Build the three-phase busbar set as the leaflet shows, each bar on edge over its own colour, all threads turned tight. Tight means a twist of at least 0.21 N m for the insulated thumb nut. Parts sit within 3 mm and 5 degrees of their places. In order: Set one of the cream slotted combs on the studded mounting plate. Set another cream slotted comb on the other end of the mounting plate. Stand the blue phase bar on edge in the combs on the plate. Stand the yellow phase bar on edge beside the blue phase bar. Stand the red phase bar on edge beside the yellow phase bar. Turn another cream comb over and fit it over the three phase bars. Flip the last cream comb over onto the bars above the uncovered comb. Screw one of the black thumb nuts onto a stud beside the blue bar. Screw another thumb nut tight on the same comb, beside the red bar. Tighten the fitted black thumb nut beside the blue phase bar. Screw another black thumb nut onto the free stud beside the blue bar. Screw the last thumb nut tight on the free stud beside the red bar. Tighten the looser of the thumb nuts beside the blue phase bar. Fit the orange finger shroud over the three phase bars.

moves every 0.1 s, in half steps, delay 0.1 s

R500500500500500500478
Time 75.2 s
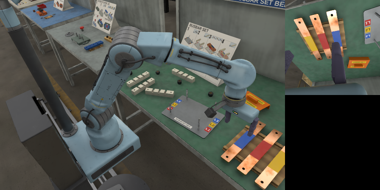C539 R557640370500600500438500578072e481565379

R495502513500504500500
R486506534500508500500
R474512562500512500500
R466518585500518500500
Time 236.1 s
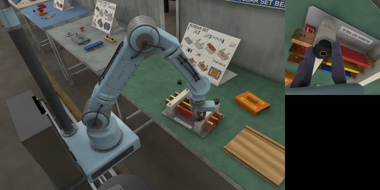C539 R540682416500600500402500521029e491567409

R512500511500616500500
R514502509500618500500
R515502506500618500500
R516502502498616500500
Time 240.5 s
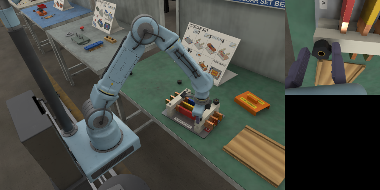C539 R545682420500600500525500597040e491570426

R484500500500394502500
R482500496500394500500
R485500493500394500500
R490498490500408500500
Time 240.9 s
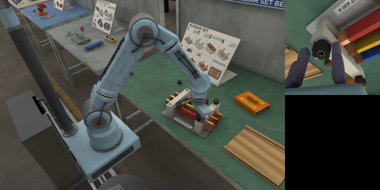C539 R542683419500600499447500585040e491568417

R496500489500428500460
R500500492500458500500
hold
R500500498500500500500
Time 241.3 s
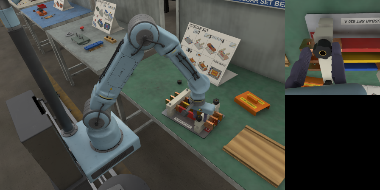C539 R541682418500600499416500555032e491568413

hold
R500500498
R500500498500506500500
R502500500500530500500
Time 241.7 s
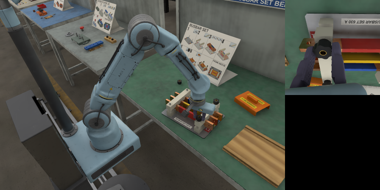C539 R541682418500600499416500554029e491568413

R505500503500558500500
R509500504500582500500e501506539
R511500505500598500500
R512500503500604500500
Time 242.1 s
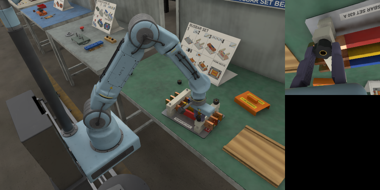C539 R542682419500600500449500586029e491569420

R512500501500608500500
R513500499498608500500
R513500497498606500500
R514500493500606500500
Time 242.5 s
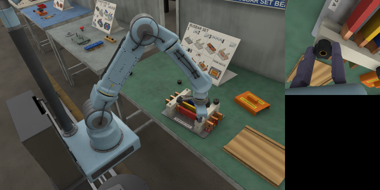C539 R545682419500600500525500597028e491571429

R512500491500608500500
R510502490498608500500
R509502488498608500500
R505500487498606500500
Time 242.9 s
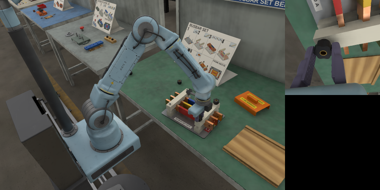C539 R547682418500600500586500551028e492575437

R503500486498608500500
R501500488500610500500
R499500487500606500500
R496502489500592500500
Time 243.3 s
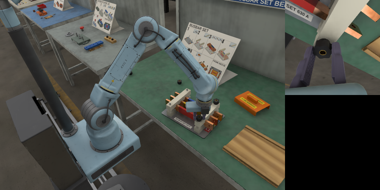C539 R547682415500600500597500476030e493580446

R495502493498574500500
R499502496500544500500
hold
hold
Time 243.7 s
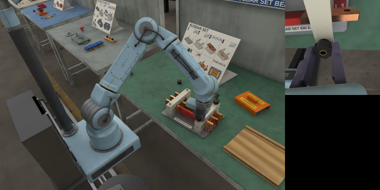C539 R547682414500600500578500438029e493582450

hold
R500502498498520500500
R499502496498542500500
R497502495500558500500
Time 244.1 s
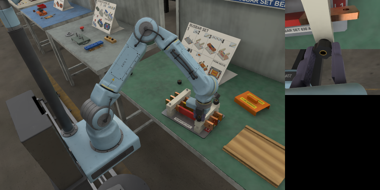C539 R547682413500600500574500433029e493583451

R495502495500564500500
R493502494500560500500
R495502497498552498500
R497502497498532500500
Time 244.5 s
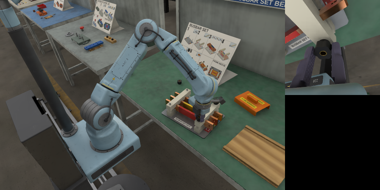C539 R545682413500600500536501407029e493588457

hold
R500502500500502500500
hold
R500502500500500500513
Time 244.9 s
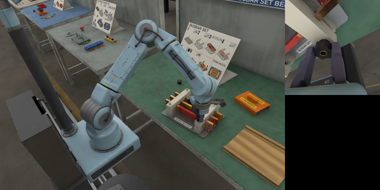C539 R545682413500600500527500404029e493588458

R500502498
hold
hold
hold
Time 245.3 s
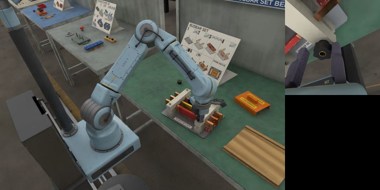C539 R545682412500600500527500404042e493589458

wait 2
R500500498
R501496494
R501478496500498500500
R502460500500494500506
R505460507500476500500
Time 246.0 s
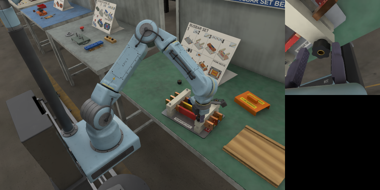C539 R545679412500600500528500404042e491586457

R510472510500456500500
R513486515500438500500
R514494522500424500500
R515498524500416500500
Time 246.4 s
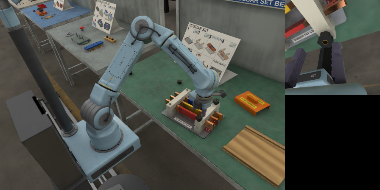C539 R547674414500600500561500420048e489580452

R517500522500412500500
R517500522500414500500
R517498522500414500500
R516498522500414500500
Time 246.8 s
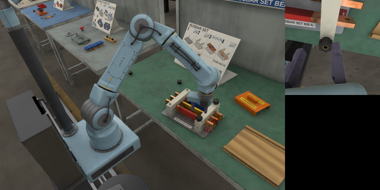C539 R551674420500600500596500473048e489576445

R516500522500414500500
R515500524500414502500
R516498522500414502500
R517500522502414500500
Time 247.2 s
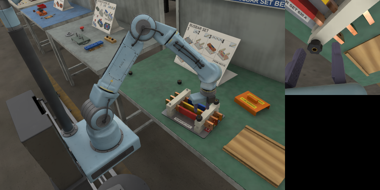C539 R554674424500600499593500538048e491575439

R517500522502416500500
R515498524500414500500e507500485
R515498524500414500500
R515500524500414500500
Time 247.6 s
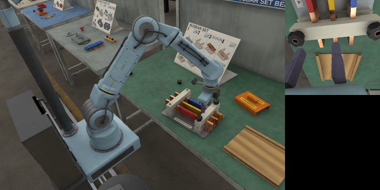C539 R557674429500600500558500582048e492574436

R517500522500414500500
R516498522500412500500
R516498522500414500500
R516500522500416500500
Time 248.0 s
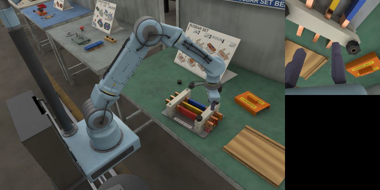C539 R560673434500600499496501600048e495575432

R517500524500414500500
R516500522502414500500
R516500522502416500500
R516500520500420500500
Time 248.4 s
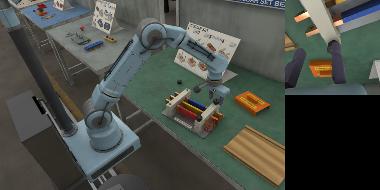C539 R564673439500600500431500572048e499577427

R512500519500428500500
R509508512500448500500
R505518507500470500500
hold
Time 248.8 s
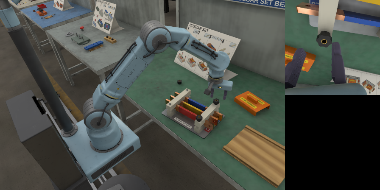C539 R566674442500600499407500536048e501579425

R500504502
R500500500500500498500
R502500500
hold
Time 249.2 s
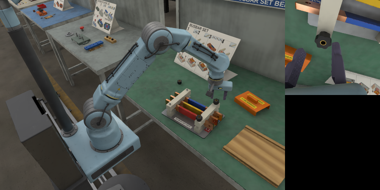C539 R567676443500600499405500531048e502579425

R500502500
R498516500502502500500
R498530502
R502532500500502500500
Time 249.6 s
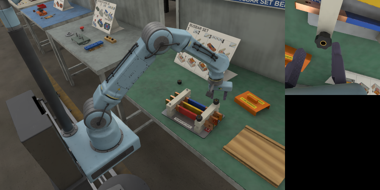C539 R567678443500600500405500532048e503581425

R502526500
R502514500
hold
R500500500
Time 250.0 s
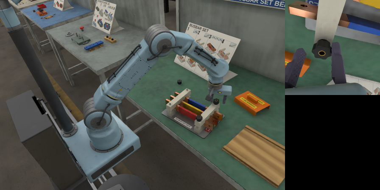C539 R567682443500600500405500532048e505582425

R500500500500500500460
R500500498500500500460
R500500498500500500460
R500500500500500500466
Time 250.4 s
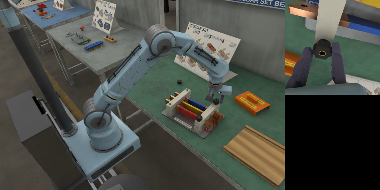C539 R567682443500600500405500532030e505583425

R500500500
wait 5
R498500502
hold
hold
R501500504500530500500
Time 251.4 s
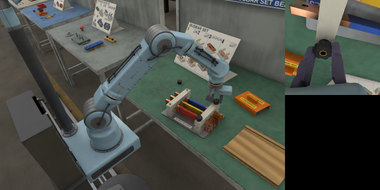C539 R567682443500600500405500532029e505583425

R503500507500562500500
R506500510500588500500
R508500510500606502500
R510500509500614500500
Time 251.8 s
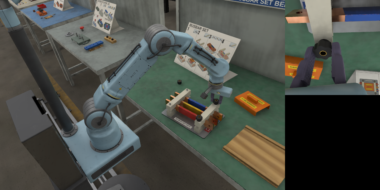C539 R568682444500600500424500565029e504583429

R513500505500612500500
R514500503500612500500
R514500501500612500500
R515500497500612500500
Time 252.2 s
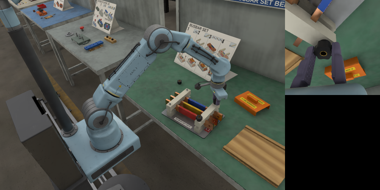C539 R571682445500600500507500600028e503587440

R513500495500608500500e498524543
R510500494500596500500
R508500494500578500500
R505500497500546500500
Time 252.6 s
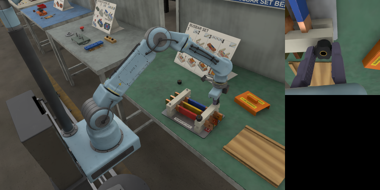C539 R573682444500600500572500569028e503592448

hold
hold
R500500498500522500500
R503500495500542500500
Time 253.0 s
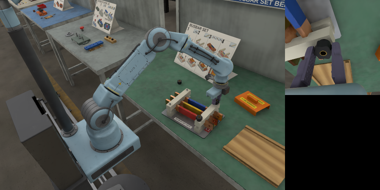C539 R574682444500600500581500559029e503592449

R502500492500560500500
R502500490500568500500
R500500492500562500500
R499500494500548500500
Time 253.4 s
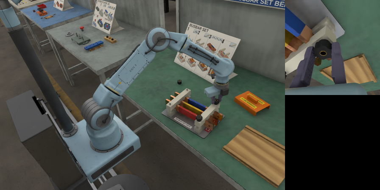C539 R574682443500600500598500519029e502595452

R499500496500530500500
hold
hold
R500500498500504502514
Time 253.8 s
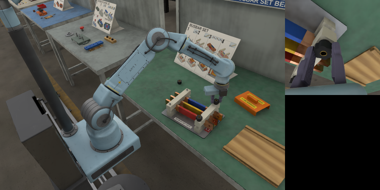C539 R574682442500600500600500504028e502595453

hold
hold
hold
hold
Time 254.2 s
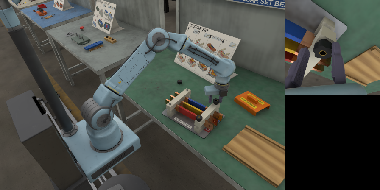C539 R575682442500600500600500502042e502596453

hold
R502500498
R504496499
R504478501500498500500
R497460505500494500506
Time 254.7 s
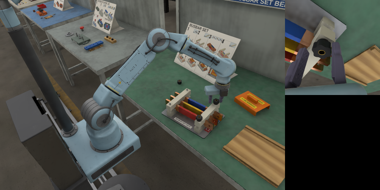C539 R575681442499600500600501502042e503596453

R481458520500476498500
R465472535500454500500
R451486552500434500500
R441496560500422500500
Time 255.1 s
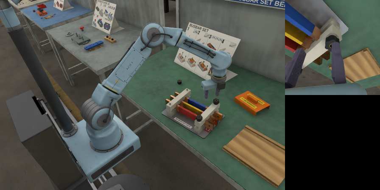C539 R570674447500600500596500526048e498589453

R434502565500416500500
R436504565500416500500
R435504567500414500500
R434504565500414500500
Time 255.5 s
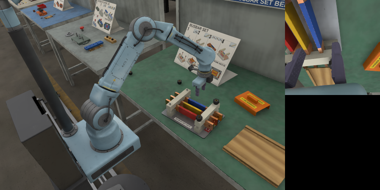C539 R554675463500600500555500583048e486579453

R434504565500414500500
R436504565500414500500
R436504565500416500500
R434506565500416500500
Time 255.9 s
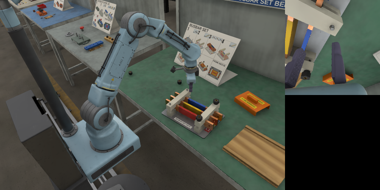C539 R541676475500600500502500600048e481575453

R434506565500414500500
R436506563500414500500
R436506565500416500500
R436508565500416500500
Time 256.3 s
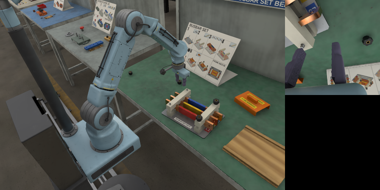C539 R525677490500600500435500576048e476572454

R434510565500414500500
R436512565500414500500
R436512565500414500500e488508524
R435514567500414500500e488510526
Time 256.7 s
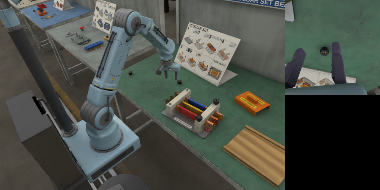C539 R511679504500600500402500521048e473573458

R434514565500416500500e492512525
R434514565500416500500e494514525
R434512565502414500500e496518526
R436512565502414500500e496520528
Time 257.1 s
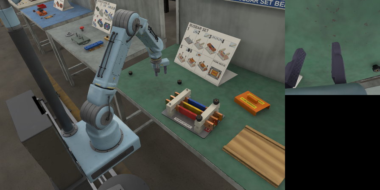C539 R496682518500600500409500458048e472576463

R436514565500414500500
R436514565500414500500
R436514563500416500500
R436514565502416500500
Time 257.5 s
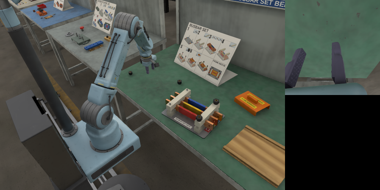C539 R484685530500600500447500415048e471581469

R436516565502416500500
R434518565500414500500
R436518563500416500500
R436518563500416500500
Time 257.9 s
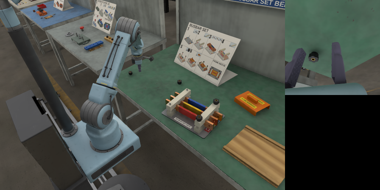C539 R467689546500600500515500401048e469591480

R438518564500418500500
R444518557502426500500
R460522540502446500500
R476524523500468500500
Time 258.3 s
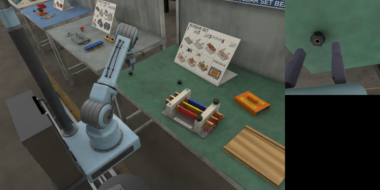C539 R456693557500600500564500423048e465601488

R490516510500486500500
R497506503
hold
hold
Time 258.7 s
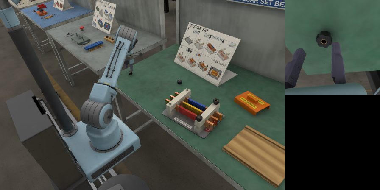C539 R454695559501600500569500427048e465603489

R498518498500500500500
R499534496
R498538498
R498530500
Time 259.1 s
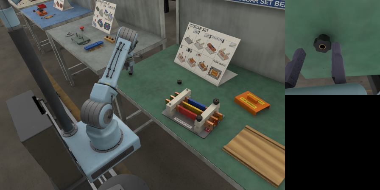C539 R454701558501600500569500427048e465606491

R498516500
R500506500
hold
R500500500500500500460
R500500502500500500460
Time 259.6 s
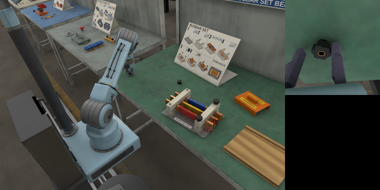C539 R454703558501600500568500427048e465607491

R500500502500500500460
R500500500500500500460
hold
hold
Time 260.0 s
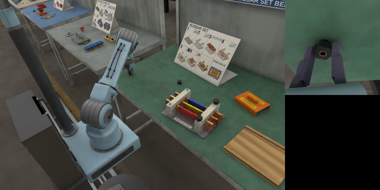C539 R454703558501600500568500427029e465607491

hold
hold
R505478495
R514458485500504500500
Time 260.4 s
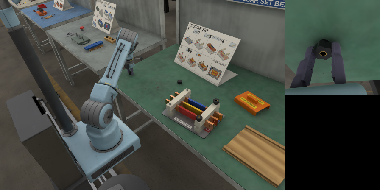C539 R454703558501600500569500427029e465606491

R536454461500514500500
R559462440500522500500
R570470426500524500500
R573472422500526500500
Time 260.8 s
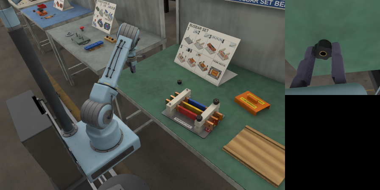C539 R463694549501600500560500420029e471594481

R575472421498528500500
R576472419498528502500
R574472420500526500500
R574472420500526500500
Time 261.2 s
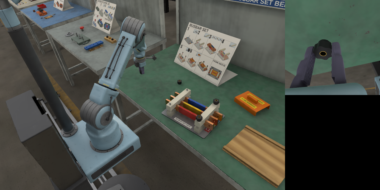C539 R480688532500600500542500409029e479584467

R571472422500526500500
R573474422500526500500
R574476420500526500500
R573478422498526500500
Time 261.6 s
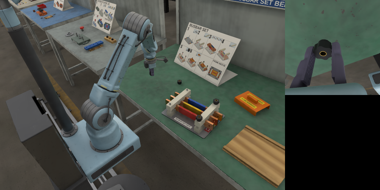C539 R494683517501600500526500403029e483578456

R575480421498528500500
R575484421500528500500
R578486417500528500500
R576488419500526500500
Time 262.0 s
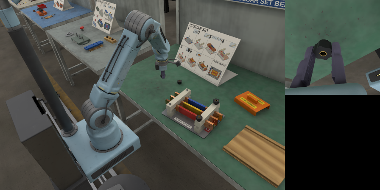C539 R511678500501600500506500400029e487574444

R574490418500526500500
R576492419500528500500
R574494420500528500500
R567496429498524500500
